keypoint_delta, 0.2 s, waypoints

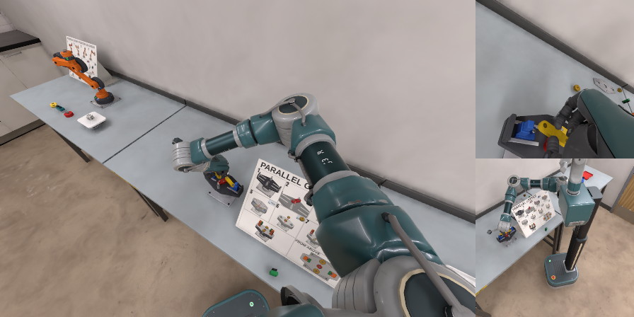R -83 589 416, 0 100 -1, 78 1 63, 3, tips 18 33 106, 18 58 108, 7 45 63, -10 43 56, -22 41 51. Base. Camera 1515, 0 76 65, 100 0 0

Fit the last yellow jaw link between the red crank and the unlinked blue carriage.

R501514501502499502495500496t500505497i502493496m500500500r500499500l500500500 B500500500
